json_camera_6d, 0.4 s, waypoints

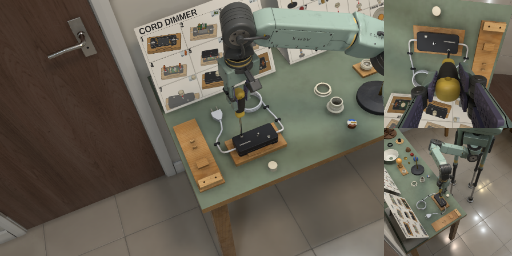R 123 -80 939, 13 52 84, -89 43 -13, 31. Base. Camera 966, -15 -58 -80
{"arm": {"position": [0.123, -0.080, 0.939], "rotation": [0.428, 0.740, -0.520, -0.895, 0.428, -0.127], "gripper": 0.031}, "base": [0.000, 0.000, 0.000]}

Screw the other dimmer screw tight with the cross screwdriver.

{"arm": {"position": [0.121, -0.077, 0.943], "rotation": [-0.167, 0.855, -0.490, -0.971, -0.055, 0.234], "gripper": 0.000}, "base": [0.000, 0.000, 0.000]}
